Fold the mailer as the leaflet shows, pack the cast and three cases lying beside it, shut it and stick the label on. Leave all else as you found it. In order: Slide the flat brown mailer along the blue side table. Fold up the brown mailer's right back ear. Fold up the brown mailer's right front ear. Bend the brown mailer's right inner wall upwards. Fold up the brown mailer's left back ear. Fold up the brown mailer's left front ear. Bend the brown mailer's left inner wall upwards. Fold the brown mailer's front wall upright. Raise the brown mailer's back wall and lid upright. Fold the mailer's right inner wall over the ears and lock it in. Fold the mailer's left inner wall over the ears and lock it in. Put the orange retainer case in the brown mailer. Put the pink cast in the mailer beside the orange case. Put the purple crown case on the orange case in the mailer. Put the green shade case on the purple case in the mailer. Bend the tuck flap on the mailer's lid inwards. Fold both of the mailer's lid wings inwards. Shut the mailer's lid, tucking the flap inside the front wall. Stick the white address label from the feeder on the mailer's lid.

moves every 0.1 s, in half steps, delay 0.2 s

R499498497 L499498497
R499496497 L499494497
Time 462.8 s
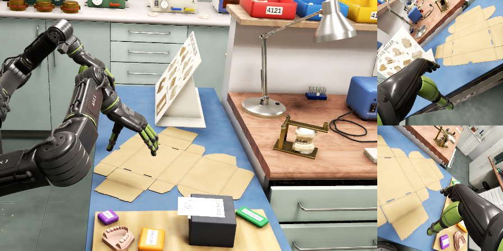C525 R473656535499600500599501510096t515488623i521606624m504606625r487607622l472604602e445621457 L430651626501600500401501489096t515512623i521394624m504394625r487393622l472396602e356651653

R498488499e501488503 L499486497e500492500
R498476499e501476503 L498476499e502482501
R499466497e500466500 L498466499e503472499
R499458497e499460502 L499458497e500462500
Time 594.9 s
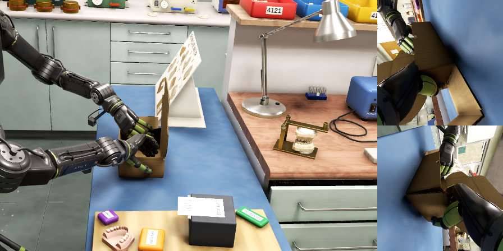C525 R482683563566570528490472595046t515514624i520580626m504571626r488570622l473572609e412634470 L479686611581557512486500599000t513460623i522447625m505448624r488447621l472449609e378654675

R501508498488502497500
R502508497486502495500t500504500i501495500
R503510495486502495500
R503510495487502494500t500502499m501496499
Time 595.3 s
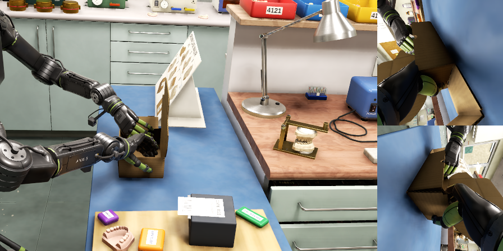C525 R482683562569570520490482598043t515520624i520581625m504573625r488570622l473572609e411636471 L479686611581557512486500599000t513460623i522447625m505448624r488447621l472449609e378654675

R503512495487502494500t500502500
R503510495489502495500t500501500i500495500m500498500
R505508493490502493500t500503500i499494500m500496500r500498500l500497500
R502506497492500494500t500505499i499494499m500495499r500497500
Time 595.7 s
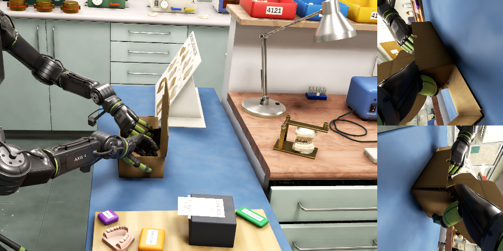C525 R483685561572568514490490599038t516522624i521578625m504571625r488570622l473572609e410639471 L479686611581557512486500599000t513460623i523447625m505448624r488447621l472449609e378654675

Rt500506499i500493499m500494499r500496500l500496500
Rt500506499i500493499m500494499l500497500
R502500501t500506499i500493499m500494499r500498500 L502500501500500500500
Rt500506499i500492499m500493499r500498500l500498500
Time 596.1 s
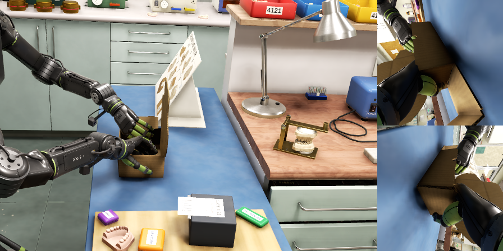C525 R483686561574566512490494599030t516527623i521575625m504569625r488567622l473569609e409640472 L479686611581557511486500599000t513460623i523447625m505448624r488447621l472449609e378654675

Rt500507498i500492499r500498500l500498500
Rt501509498m500494499r500497500l500498500 L498506503r500503499l501503499
Rt501511497i500493499m500494498l500498500
Rt502512497i500492499m500493498l500498500
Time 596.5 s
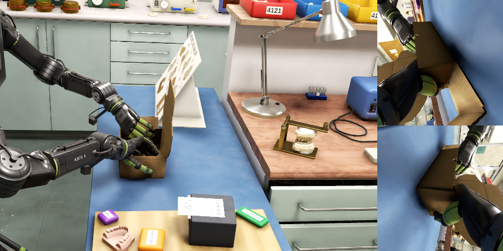C525 R483686561574566511490494599024t515529623i521571625m504566626r488564622l473566609e409640472 L479686611581557512486500599000t513460623i523447625m505448625r488447621l472448610e378654675

R497500501498500499500t501509498i500494499r500498500l500498500 L498512503499500497500t505473488i497515493m500507497
R495504497495500494500i500494499l500498500 L496528509500500493500t505476489i497514494m500506497
R495506494493500493500 L494540513500500493500t505478490i498513494r500502499
R496506495495502497500t502511497i499492498 Lt505479491i499512495m500505498l501503499
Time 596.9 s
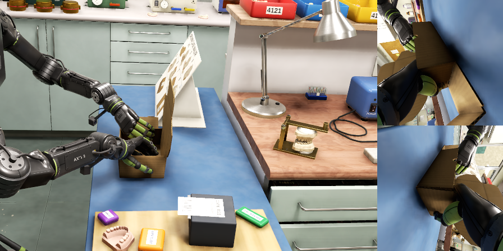C525 R483686561574566511490495599023t515530623i521570625m503565626r488562622l473564609e409641472 L479686611582556511486501599000t513460623i521447625m505447625r488447621l472448610e378654675

Rt502512497i499491498m501493498 L495540514503502495500t505480492
Rt502513496i499490498m501492497 Li499511495
Ri500490498
Rt502514496i500489498m500490497r500499500l500499500 Lt505480493i500510496
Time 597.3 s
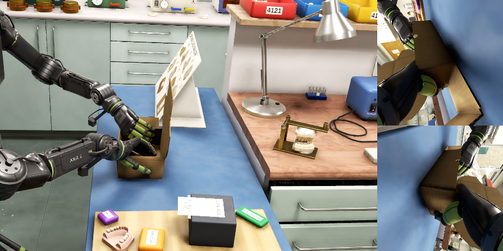C525 R482686560576564509490498600021t515532623i521570625m504565626r488561622l472563609e408642472 L479686611582556511487501599000t512460623i520448625m505447625r487447621l471448610e378654675

Lt505481493
Rr500498500 Lm500504498
hold
Rt503515495l500499500
